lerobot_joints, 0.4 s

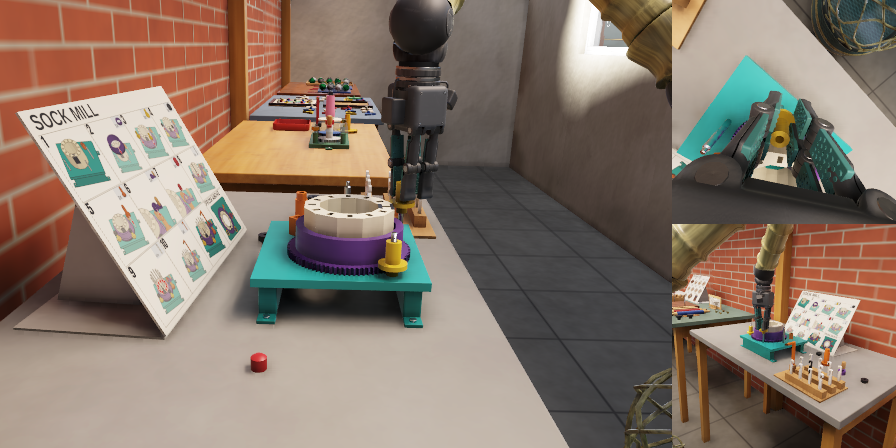R joints 140 30 42 125 -59 -56 40, 570 -94 146, -1 0 -100, -46 89 0, 17. Torso joints 544. Base. Camera 657 751 346, 3 -95 -30, -100 -4 3
{"j1.pos": 140.3, "j2.pos": 29.7, "j3.pos": 42.4, "j4.pos": 125.3, "j5.pos": -59.0, "j6.pos": -56.1, "j7.pos": 40.1, "grip.pos": 16, "t1.pos": 544.3, "forward.pos": 0.0, "left.pos": 0.0, "turn_left.pos": 0.0}

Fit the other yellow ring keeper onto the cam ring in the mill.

{"j1.pos": 137.4, "j2.pos": 28.6, "j3.pos": 40.8, "j4.pos": 126.0, "j5.pos": -62.8, "j6.pos": -52.8, "j7.pos": 42.5, "grip.pos": 8, "t1.pos": 545.2, "forward.pos": -0.2, "left.pos": 0.0, "turn_left.pos": 0.0}
